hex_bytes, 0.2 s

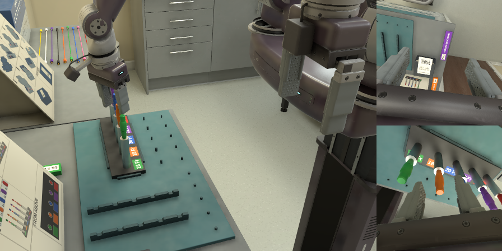R -181 460 823, 9 99 11, -80 0 61, 50. L 166 237 430, 0 100 -1, 30 -1 -95, 94. Base. Camera 644, 1 54 84, 100 -1 0

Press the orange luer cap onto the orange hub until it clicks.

7D57ED72A800800800767800800800800800800000800800800
